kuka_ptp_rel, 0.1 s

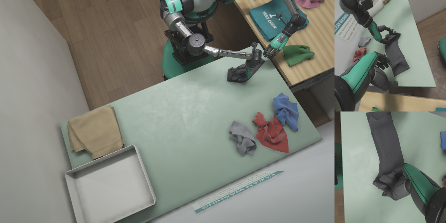R joints 106 -4 -85 51 86 -97 -2, 555 47 41, -35 -54 -77, 42 64 -64, 30, tips 15 24 124, 21 69 125, 4 69 125, -13 70 122, -27 72 109. L joints 76 75 -49 101 111 -75 -45, 517 292 79, 1 -2 -100, -38 92 -2, 55, tips 15 -12 125, 21 -82 126, 4 -81 125, -12 -82 122, -28 -84 109. Torso joints 135. Base. Camera 944 -578 1206, -27 10 -96, 40 92 -2

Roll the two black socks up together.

R: PTP_REL {A1 0.09, A2 -0.20, A3 0.05, A4 -0.36, A5 0.01, A6 -0.07, A7 -0.15}
R: GRIP(29.9)
L: GRIP(54.8)
